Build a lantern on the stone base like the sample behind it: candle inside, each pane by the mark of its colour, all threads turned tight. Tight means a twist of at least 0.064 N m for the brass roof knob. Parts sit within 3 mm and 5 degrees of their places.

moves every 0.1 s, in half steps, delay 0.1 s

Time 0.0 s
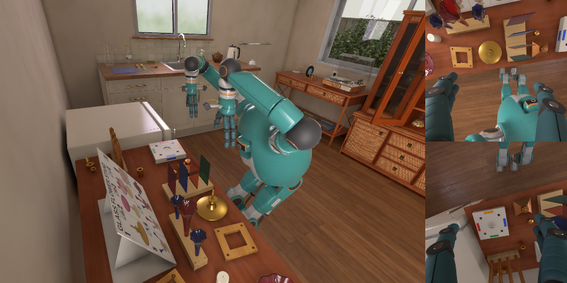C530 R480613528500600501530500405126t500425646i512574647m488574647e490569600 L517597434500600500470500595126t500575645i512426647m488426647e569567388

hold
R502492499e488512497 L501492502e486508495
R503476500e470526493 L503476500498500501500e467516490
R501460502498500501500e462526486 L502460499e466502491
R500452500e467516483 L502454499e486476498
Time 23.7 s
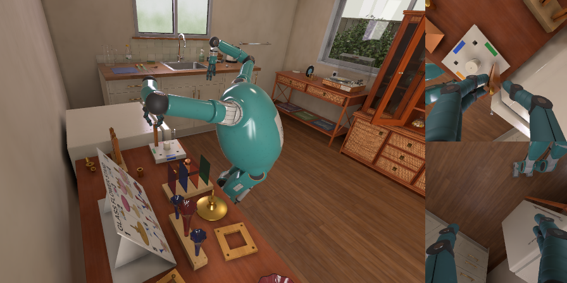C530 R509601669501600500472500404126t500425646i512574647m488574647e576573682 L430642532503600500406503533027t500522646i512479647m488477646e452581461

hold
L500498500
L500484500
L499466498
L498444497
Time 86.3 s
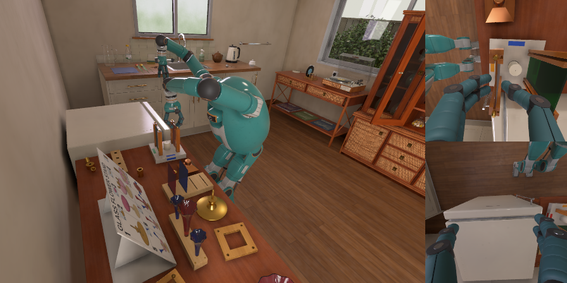C530 R425601630500600500550500414126t500425646i512574647m488574647e462573687 L459639531508600505410510458017t500518646i512484646m488483647e503566473

L499454433
L502474403500498503500
L503490385498496504500e559504445
L511498379e565506446
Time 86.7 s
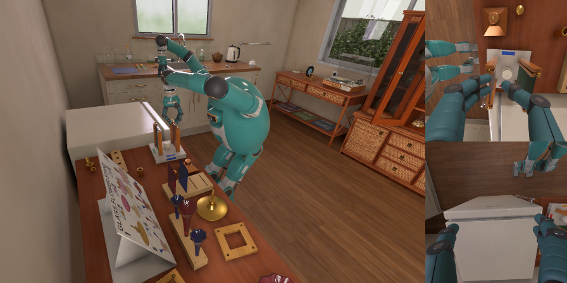C530 R425601630500600500550500414126t500425646i512574647m488574647e462573687 L458629518507600505410508457017t500518646i512484646m488483647e511563466

L522500380497496502500e570510447
L533500382497496502500e575510450
L539500383497496502500
L543500385
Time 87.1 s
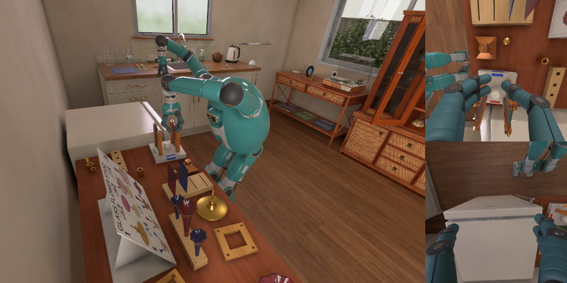C530 R425601630500600500550500414126t500425646i512574647m488574647e462573687 L463628492505600503411506454017t500518646i512484646m488483647e526565455

L546502385497498502500
L544502386498496504500
L545506388498496504500
L543522397497496502500e561516484
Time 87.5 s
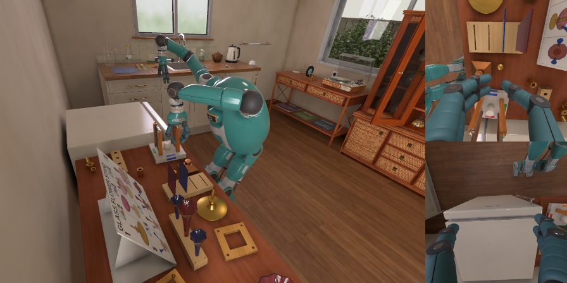C530 R425601630500600500550500414126t500425646i512574647m488574647e462573687 L472629467502600502412503452017t500518646i512484646m488484647e544569447

L533542415e546518488
L519552443498498501500e528518491
L509552473498498501500
L504538492
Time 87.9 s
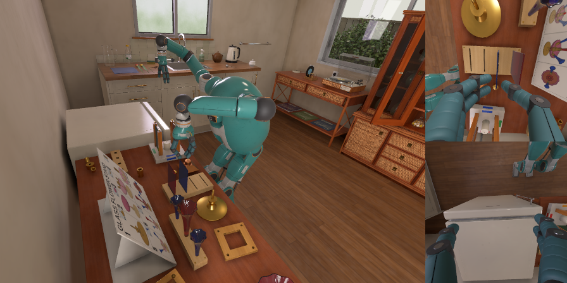C530 R425601630500600500550500414126t500425646i512574647m488574647e462573687 L480636449501600501413501450017t500518646i512484646m488484647e554573444

L500516500
hold
L500500500
hold
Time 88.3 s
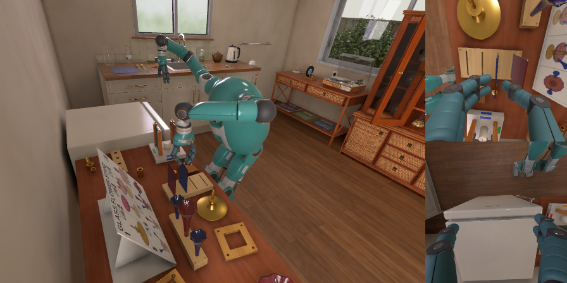C530 R425601630500600500550500414126t500425646i512574647m488574647e462573687 L480641448501600501413501450017t500518646i512484646m488484647e554574444

L500504500498500501500
L500512500
L500524500
L500536500
L500538500
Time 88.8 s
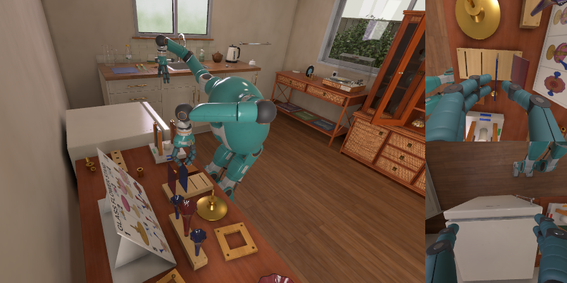C530 R425601630500600500550500414126t500425646i512574647m488574647e462573687 L480644448500600500413500450017t500518646i512484646m488484647e555575443

L500530500
L500518500
L500508500
hold
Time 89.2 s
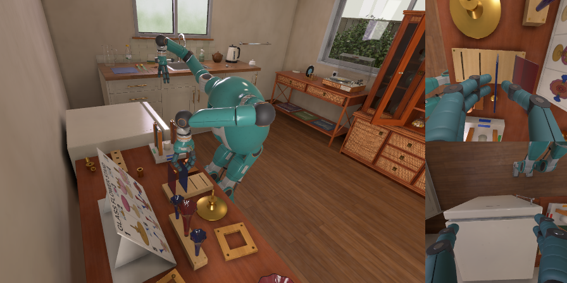C530 R425601630500600500550500414126t500425646i512574647m488574647e462573687 L480650448500600500413500450017t500518646i512484646m488484647e554577443

hold
Lt500494500i500504501m500506500
hold
Lt500494500i500505500m500506500
Lt500494500i500506500m500506500
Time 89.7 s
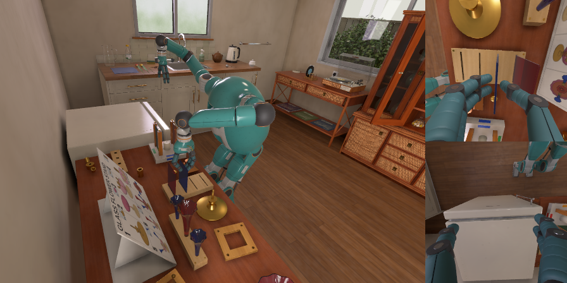C530 R425601630500600500550500414126t500425646i512574647m488574647e462573687 L480650448500600500413500450008t500513646i512487647m488488647e554577443

Lt500494500i500506500m500506500
Lt500494500i500506500m500506500
L500492500t500498499i500502499m500502499
L500478500t500488493i500509495m500510495
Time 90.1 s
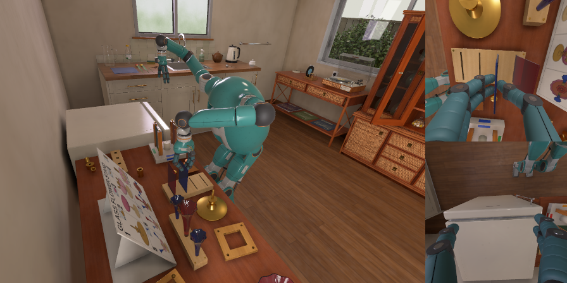C530 R425601630500600500550500414126t500425646i512574647m488574647e462573687 L480650448500600500413500450000t500509646i512491648m488492648e554577443

L498454504500508500500t500478486i500517491m500518490
L497430510499522498500t500472481i500522488m500523487
L489416531497540500500t500473483e488470511
L476416561496556498500e471466515
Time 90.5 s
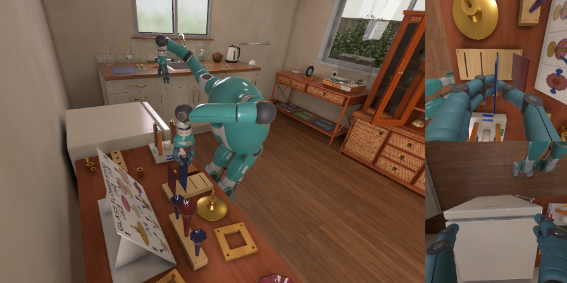C530 R425601630500600500550500414126t500425646i512574647m488574647e462573687 L480641449500600500410500457000t500507645i512492646m488493646e554575443

L464422585498566497500e452464519
L458434597498568497500
L457442603498568497500
L459446604498568494500
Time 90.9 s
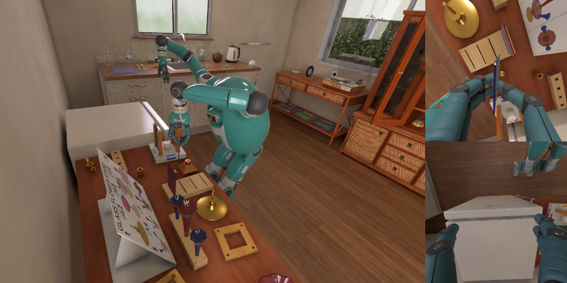C530 R425601630500600500550500414126t500425646i512574647m488574647e462573687 L473625465501600497400501501000t500506645i512492646m488493646e545568447

L459446604498568494500
L457446605499568496500
L457446605499568496500e422470556
L459446604500568493500e424468565
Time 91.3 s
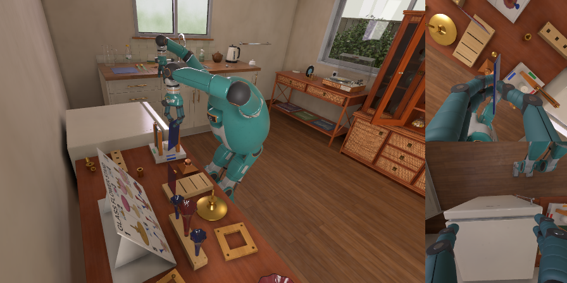C530 R425601630500600501550500414126t500425646i512574647m488574647e462573687 L462611490503600494417505555000t500506645i512492646m488493646e524560459

L461452597501564494500e431472568
L464462588499556496500e440482563
L472478566499542496500
L483496543500528497500
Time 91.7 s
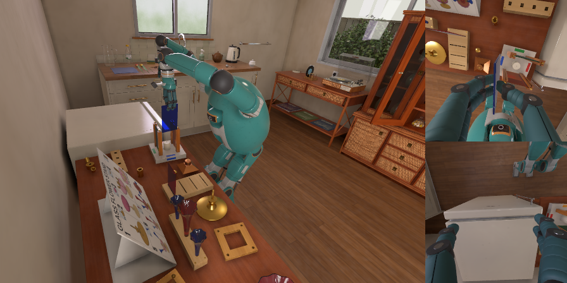C530 R425602630500600501550500414126t500425646i512574647m488574647e462573687 L455603508504600492445509583000t500506645i512492646m488493646e513556469

L491508522502514499500
hold
hold
hold
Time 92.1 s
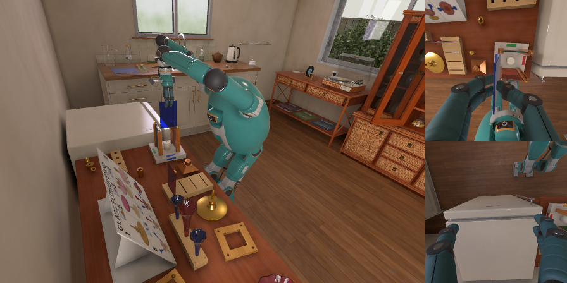C530 R425601630500600500550500414126t500425646i512574647m488574647e462573687 L452603514505600492457509590000t500506645i512492646m488493646e508557474

L498506501497504500500
L498512501496506498500
L498518501
L499520498
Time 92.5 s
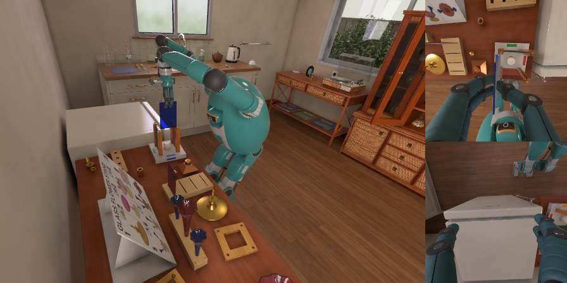C530 R425601630500600500550500414126t500425646i512574647m488574647e462573687 L452604514505599491459511591000t500506645i512492646m488493646e508557474

L499518498
L500512500
hold
hold
